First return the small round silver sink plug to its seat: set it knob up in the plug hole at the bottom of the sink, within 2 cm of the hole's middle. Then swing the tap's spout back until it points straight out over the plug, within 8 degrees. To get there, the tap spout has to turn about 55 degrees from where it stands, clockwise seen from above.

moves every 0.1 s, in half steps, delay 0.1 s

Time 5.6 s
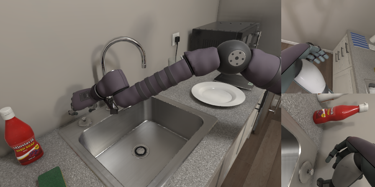C529 R433601396463575555412490454026t515513639i515572641m507535580r491532570l478532563e566539370 L612511230444561556544464582114t515524637i521391641m504391641r487390636l472389618e737491260

hold
hold
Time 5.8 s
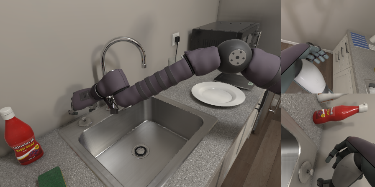C529 R433600396463575555412490454026t515513639i515572641m507535580r491532570l478532563e566538370 L612511230444561556544464582114t515524637i521391641m504391641r487390636l472389618e737491260

R499510506
R496524511
R491540516
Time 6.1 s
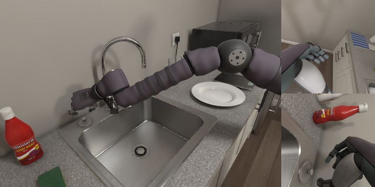C529 R433601396463575555412490454026t515513639i515572641m507535580r491532570l478532563e566538370 L612511230444561556544464582114t515524637i521391641m504391641r487390636l472389618e737491260

R486546522t500502500i500499500
R486546522t500506500i500495499m500500499r500500499l500500499
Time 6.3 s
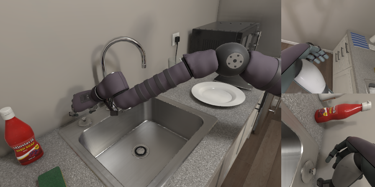C529 R433604398463575555412490454026t515513639i515572641m507535580r491532570l478532563e565541370 L612511230444561556544464582114t515524637i521391641m504391641r487390636l472389618e737491260

R488542519t500504500i500495500m500499500r501500500l500500499
R493532514t500503500i500497499m500500499
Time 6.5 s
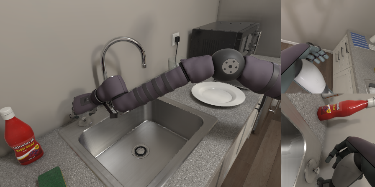C529 R431609400463575555412490454022t515515639i515570641m507535580r491532570l478532563e564546371 L612511230444561556544464582114t515524637i521391641m504391641r487390636l472389618e737491260

R496526511t500499500i500501500m500500501r500500501
Rt500504499i500496499m500500499r499500499
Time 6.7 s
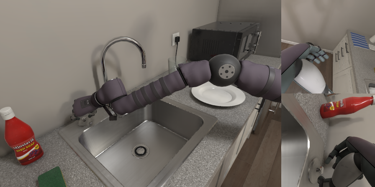C529 R430612401463575555412490455019t515517639i515567640m507535580r492532570l478532562e563550371 L612511230444561556544464582114t515524637i521391641m504391641r487390636l472389618e738491260

R501506504t500499500i500501500m500500501r499500500l500500501
Rt500504500i500497500m500500499r500500499l500500499
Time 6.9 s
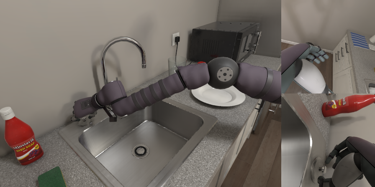C529 R430614402463575555412490454018t515518639i515567640m507535580r491532570l478532562e562552372 L612511230444561556544464582114t515524637i521391641m504391641r487390636l472389618e738491260

Ri500497501m500500501r500500501l500500501
hold
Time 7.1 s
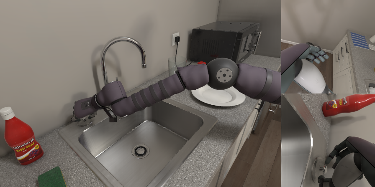C529 R429614402463575555412490454017t515519639i515566640m507535580r491532570l478532562e562552372 L612511230444561556544464582114t515524637i521391641m504391641r487390636l472389618e738491260

Rt500503500i500496500l500500501
Rt500503500i500495500
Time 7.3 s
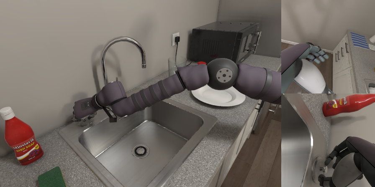C529 R429614402463575555412490454013t516521639i515563641m507535580r491532570l478532563e562552372 L612511230444561556544464582114t515524637i521391641m504391641r487390636l472389618e738491260

Rt500503500i500495500
Rt500503500i500495500
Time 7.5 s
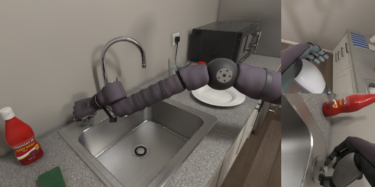C529 R429614402463575555412490454009t516523639i515561641m507535580r491532571l478532563e562552372 L612511230444561556544464582114t515524637i521391641m504391641r487390636l472389618e738491260

Rt500503501i500495500
Rt499499500i500499499
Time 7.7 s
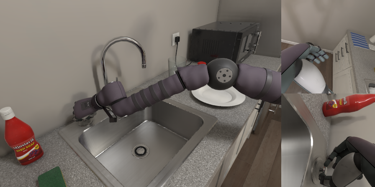C529 R429614402463575555412490454007t516525639i515558641m507535580r491532571l478532563e562552372 L612511230444561556544464582114t515524637i521391641m504391641r487390636l472389618e737491260

Rt500504499i501495498m500500499r500500499l500500499
Rt500509497i501491496m500500496r500500496l500500497
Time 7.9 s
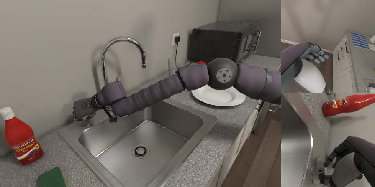C529 R429614402463575555412490454007t515524640i515557641m507535580r491532571l478532563e562552372 L612511230444561556544464582114t515524637i521391641m504391641r487390636l472389618e737491260

Rt501512497i501489496
Rm500500496r500500496l500500497
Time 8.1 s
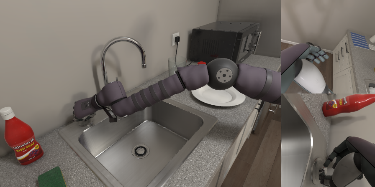C529 R429614402463575555412490454005t515525639i516556640m507535579r491532569l478532562e562552372 L612511230444561556544464582114t515524637i521391641m504391641r487390636l472389618e737491260

Ri501489496m500500496r500501496l500501497
Rm500500496l500501497
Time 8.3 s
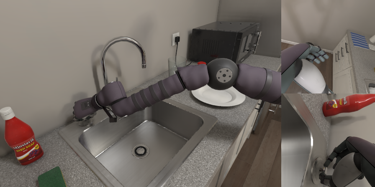C529 R429614402463575555412490454005t515526639i515556640m507535576r491532566l478532560e562552372 L612511230444561556544464582114t515524637i521391641m504391641r487390636l472389618e737491260

Rm500500496r500501497l500501497
Rm500500496r500501497l500501497
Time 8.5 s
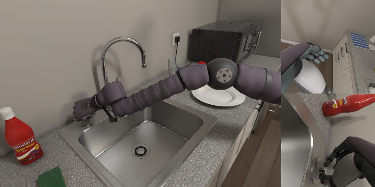C529 R429614402463575555412490454005t515526639i515556640m507535573r491533563l478533557e562552372 L612511230444561556544464582114t515524637i521391641m504391641r487390636l472389618e737491260

hold
R502488500m500501497r500501497l500501497
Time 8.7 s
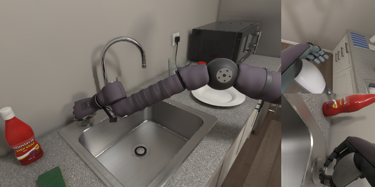C529 R429614402463575555412490454005t515526639i515556640m507535570r491534562l478533555e562552372 L612511230444561556544464582114t515524637i521391641m504391641r487390636l472389618e737491260

R502476498
R515464493500496500500m500501498r500501498l499501498
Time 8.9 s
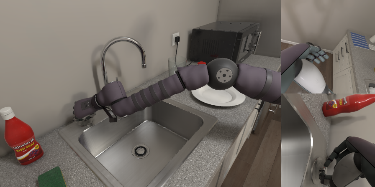C529 R429614402463575555412490454005t515526639i515556640m507535569r491535560l478534554e562552372 L612511230444561556544464582114t515524637i521391641m504391641r487390636l472389618e738491260

R538458485500490498500m500502498r500502498l499501499e529426512
R559466480499484496500e536402496
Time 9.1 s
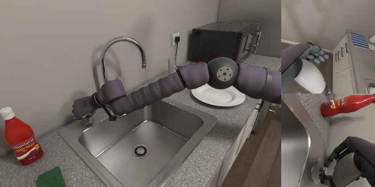C529 R430612401463575555412490454005t515526639i515556640m507536567r491535559l477534552e562550372 L612511230444561556544464582114t515524637i521391641m504391641r487390636l472389618e738491260

R569478480499482494500e535402472
R570490484497484495500e529414456
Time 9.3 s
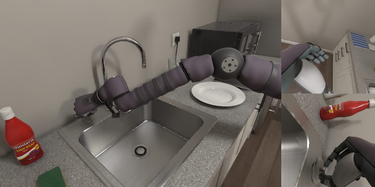C529 R433608400461575553414491450006t515526639i515556640m507538566r491537557l477535552e565542372 L612511230444561556544464582114t515524637i521391641m504391641r487390636l472389618e738491260

R570492490497486495500e528428463
R582496490497482495500e537430481
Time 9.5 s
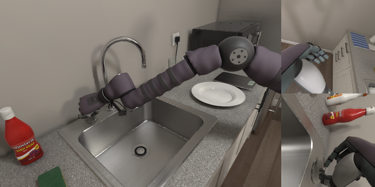C529 R439607398459576550417492445006t515526639i515556640m507538566r491537557l477535552e568534368 L612511230444561556544464582114t515524637i521391641m504391641r487390636l472389618e738491260

R601500485498476492500
R619510481498470492500
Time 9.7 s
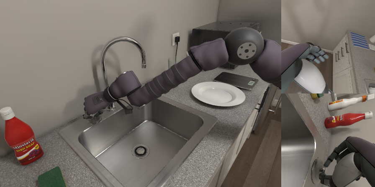C529 R445607397458577548419492442006t515526639i515556640m507538566r491537557l477535552e571528366 L612511230444561556544464582114t515524637i521391641m504391641r487390636l472389618e737491260

R625520482498468490500
R622536485495466489500
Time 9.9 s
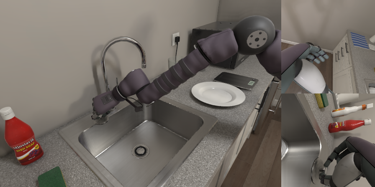C529 R454608395456578544424494435006t515526639i515556640m507538566r491537557l477535552e576521366 L612511230444561556544464582114t515524637i521391641m504391641r487390636l472389618e737491260

R615548490495466489500
R606560497495466489500
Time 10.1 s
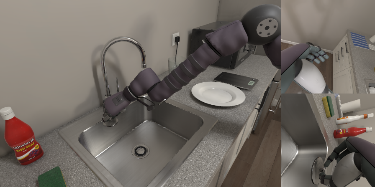C529 R464610394454580539431495428006t515526639i515556640m507538566r491537557l477535552e581516368 L612511230444561556544464582114t515524637i521391641m504391641r487390636l472389618e737491260

R597568501498468490500
R587576505498468490500
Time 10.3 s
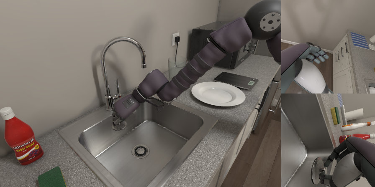C529 R473615393453581534438496422006t515526639i515556640m507538566r491537557l477535552e583514371 L612511230444561556544464582114t515524637i521391641m504391641r487390636l472389618e737491260

R578582511498470490500
R569582513496474493500
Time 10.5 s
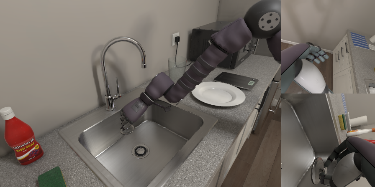C529 R481622393452583529445497416006t515526639i515556640m507538566r491537557l477535552e584515372 L612511230444561556544464582114t515524637i521391641m504391641r487390636l472389618e737491260

R558576513496478493500
R546564512497482495500
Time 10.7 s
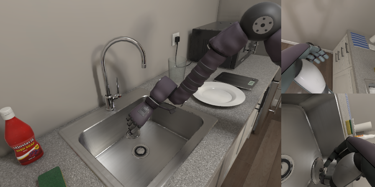C529 R487629394452584524452498412006t515526639i515556640m507538566r491537557l477535552e582517375 L612511230444561556544464582114t515524637i521391641m504391641r487390636l472389618e737491260

R533548511499486496500
R522528505500490498500
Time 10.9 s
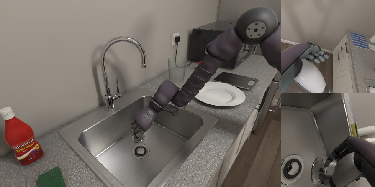C529 R491635395452585521458498409006t515526639i515556640m507538566r491537557l477535552e581520376 L612511230444561556544464582114t515524637i521391641m504391641r487390636l472389618e737491260

R513514503
hold
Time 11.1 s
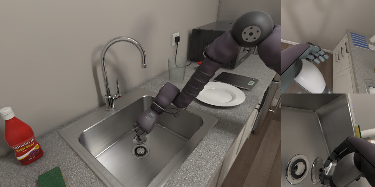C529 R493639395452586519461498408006t515526639i515556640m507538566r491537557l477535552e580522377 L612511230444561556544464582114t515524637i521391641m504391641r487390636l472389618e737491260

hold
hold
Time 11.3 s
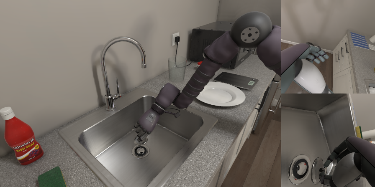C529 R493640396452586518462498408006t515526639i515556640m507538566r491537557l477535552e579522378 L612511230444561556544464582114t515524637i521391641m504391641r487390636l472389618e737491260

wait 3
R500498500
hold
hold
